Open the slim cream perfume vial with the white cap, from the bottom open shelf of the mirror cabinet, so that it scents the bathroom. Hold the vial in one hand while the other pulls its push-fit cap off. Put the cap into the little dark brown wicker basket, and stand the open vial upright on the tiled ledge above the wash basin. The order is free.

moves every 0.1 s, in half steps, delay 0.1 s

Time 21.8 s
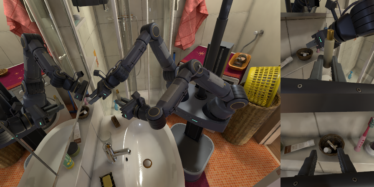C541 R425633396421558481477500597043e511572465 L466621379427517566567499574016e556599402

R582434517497468514500
R585434514496468511500
R591438503494468511500
R595446487494468509500
R593464465497470505500
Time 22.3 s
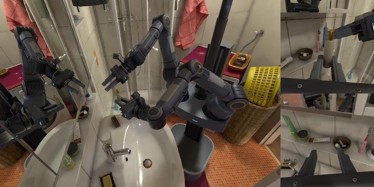C541 R449616399424548455449500586043e529567490 L466621379427517566567499574016e556599402

R591478446497470503500
R585488438500474502500
R572496442500480500500
R553498454500484500500
R535498469500490500500
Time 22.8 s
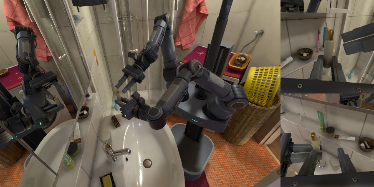C541 R470612385436545438430500572043e532568494 L466621379427517566567499575016e556599402

R519498486
R509498496500498500500
hold
hold
R494500491500500500494
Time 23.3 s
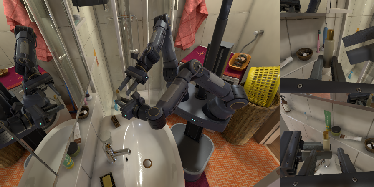C541 R473612382438545436428500569043e531568493 L466621379427517566567499575016e556599402

R484500480
R477498475
R477498475
R480498477
R485498483
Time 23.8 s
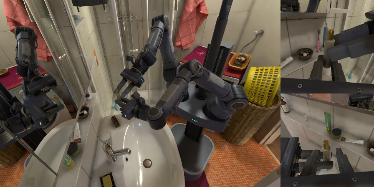C541 R467612376438546436428500569037e527567487 L466621379427517566567499575016e556599402

R494498491
hold
hold
R504498501500500500464
hold
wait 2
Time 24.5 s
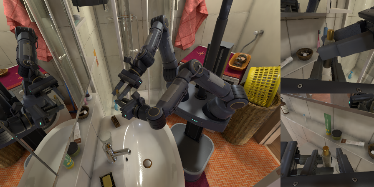C541 R466612375438546436428500569037e526567485 L466621379427517566567499575016e556599402

hold
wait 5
L504498499500500500528
hold
hold
hold
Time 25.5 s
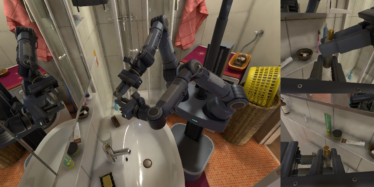C541 R466612375439546436428501569016e526567485 L466621379427517566567499574016e556599402

R504498501
hold
hold
R504498501500500502500
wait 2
R496496507 L511498494
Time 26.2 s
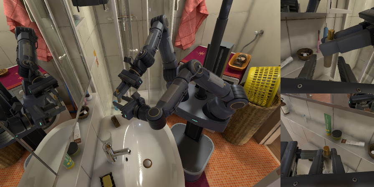C541 R466612375438545436428500569016e526567485 L466621379427517566567499575044e556599402

R482496519 L524498483
R461504529500504500500 L544498464498496498516
R438514534500512500500 L562496448495492495500
R427524525500520500500 L570496441492486490500
R433534506500528500500 L565494446489478485500
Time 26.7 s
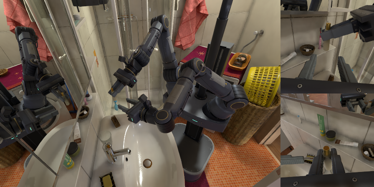C541 R457614380436545438431500572016e526567485 L475621371425520563564499577044e559596400

R440540491500532502500 L557494453487474483500
R441540488500534502500 L556494457488474481500
R444540486500534502500 L554494456490474481500e515486528
R444542486500534500500 L557494455490474481500e511490525
R443542488500534500500 L554494458492476480500e510490521
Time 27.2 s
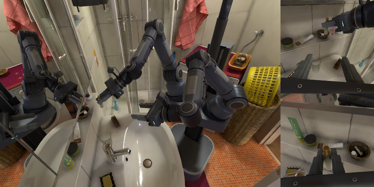C541 R438625379421545460455500589016e516569469 L490619358417538541544499590060e565589407

R445542488500534502500 L549494461494476482500e509492516
R447544489500532502500 L539496469495482487500
R445548488500530500500 L529496480496488489500
R451546492500524500500 L517496487497492493500
R456546495500516500500 L509498496
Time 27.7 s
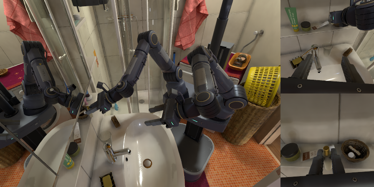C541 R422638375412546486484500599016e505578448 L502618348418552523527499596060e567587411

R462544498500508502500
R464546496
R470542496
R480532500
R490518500
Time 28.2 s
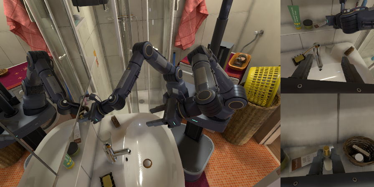C541 R411651374411545493492500600016e499587438 L502618347418553521525500597060e567586412

R498506500500500500500
hold
hold
hold
R502500500
R502504500
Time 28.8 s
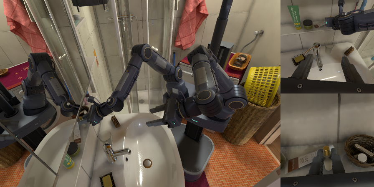C541 R409654374411545493492500600016e498589436 L502618347418553521525500597060e567586412

R502508500
R504508501
R504506501
R502498500
hold
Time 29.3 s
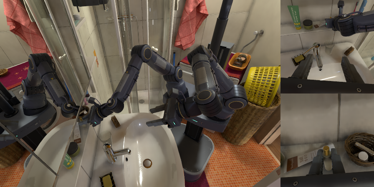C541 R409655374411545493492500600016e497589436 L503618347418553521525500597060e567586412

hold
hold
hold
hold
R504498501500500500519
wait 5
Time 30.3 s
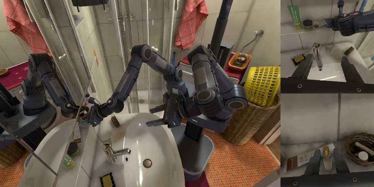C541 R409655374411545493492500600033e497589436 L502618347418553522525500597060e567586412

hold
R516494503
R532492505
R548488504
R558484504500500498526
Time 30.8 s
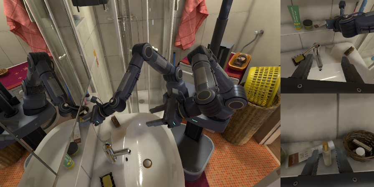C541 R413655374411545493492500600035e499587437 L502618347418553522525500597060e567586412

R569478504502500490500
R573470505501500484500
R570466507502500480500
R566464506503500478500
R550470504502500480500
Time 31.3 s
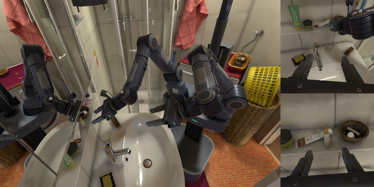C541 R431648376417556493491500600061e505579444 L503618347418553522525500597060e567586412

R535478501501500486500
R518488502
R508496502
hold
hold
hold
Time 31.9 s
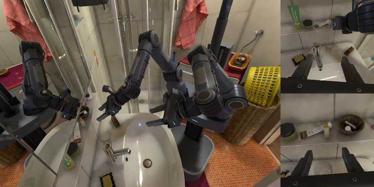C541 R438644376422563493491500600061e508576448 L502618347418553521525500597060e567586411

hold
hold
R500498502
hold
hold
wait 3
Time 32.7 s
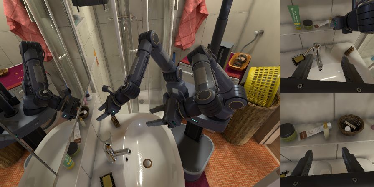C541 R437644376422563493491500600061e508576448 L502618347418553522525500597060e567586412

hold
hold
hold
hold
hold
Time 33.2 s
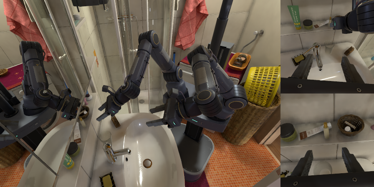C541 R437644376422563493491500600061e508576448 L502618347418553522525500597060e567586412

done
